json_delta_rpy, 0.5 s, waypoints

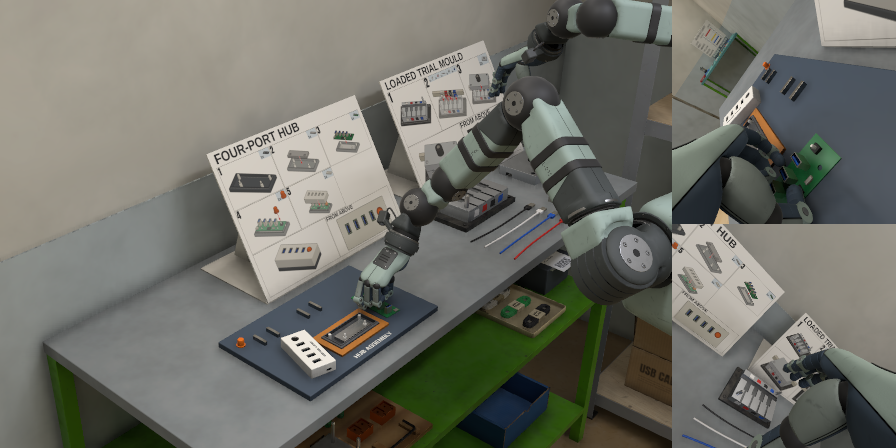R 480 38 342, 0 0 -100, 100 0 0, 81, tips 13 -10 103, 18 89 104, 3 90 105, -11 90 102. L 460 367 13, 0 0 -100, 17 -99 0, 14, tips 14 -21 90, 14 -58 91, 5 -37 63, -8 -34 56. Camera -632 1223 938, 72 -50 -48, -57 -82 1

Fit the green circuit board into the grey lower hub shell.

{"right": {"position": {"x": 0.1, "y": -0.1, "z": -0.1}, "rotation": {"roll": 0.0, "pitch": -0.1, "yaw": 0.0}}, "left": {"position": {"x": 0.5, "y": 0.1, "z": -0.1}, "rotation": {"roll": 0.0, "pitch": 0.0, "yaw": -0.1}, "grip": 0.07, "thumb": {"thumb_x": 0.0, "thumb_y": -5.0, "thumb_z": 0.0}, "index": {"index_x": 1.1, "index_y": 7.3, "index_z": 0.1}, "middle": {"middle_x": 0.0, "middle_y": -0.4, "middle_z": 0.0}, "ring": {"ring_x": 0.0, "ring_y": 0.7, "ring_z": -0.6}}}
